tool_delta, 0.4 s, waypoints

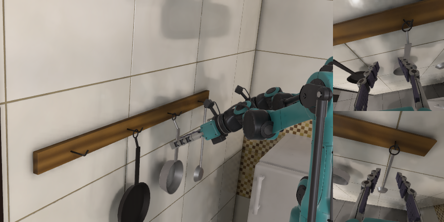R 228 447 1570, -75 50 43, 50 0 87, 48. L 82 454 1294, -72 54 43, 51 0 86, 58. Camera 1949, 2 26 96, 100 -8 0

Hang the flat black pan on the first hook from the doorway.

R500501500500500500500 L503322502501506500500
